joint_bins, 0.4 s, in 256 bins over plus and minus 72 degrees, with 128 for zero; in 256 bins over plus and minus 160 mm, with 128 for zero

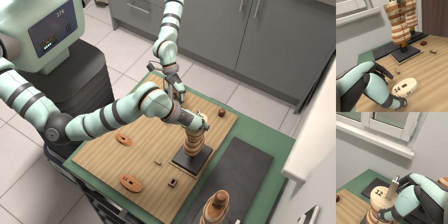R joints 69 16 -22 73 62 -90 75, 657 1 232, -1 46 -89, 100 1 -1, 33, tips 12 8 104, 12 70 105, 6 37 53. L joints 59 64 -75 116 42 -47 109, 487 128 67, -2 -45 -89, -100 3 1, 34, tips 13 -7 105, 13 -72 106, 6 -36 63. Torso joints 227. Base. Camera 856 -448 983, -32 48 -82, 83 55 -1

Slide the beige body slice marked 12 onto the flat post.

126 132 130 133 132 124 129 146 128 122 128 128 134 128 128 128 133 128 128 128 128 128 128 128 110 128 128 128 128 128 128 128 128 128 128 128 128 128
